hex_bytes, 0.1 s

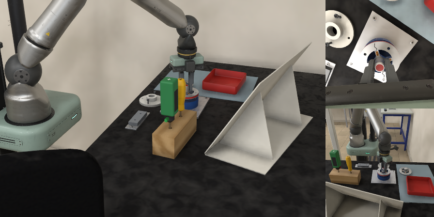R 81 643 1496, 0 100 0, 96 0 28, 21. Camera 1441, 0 44 90, 100 0 0

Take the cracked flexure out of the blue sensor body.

7E18447A4800800800FFF
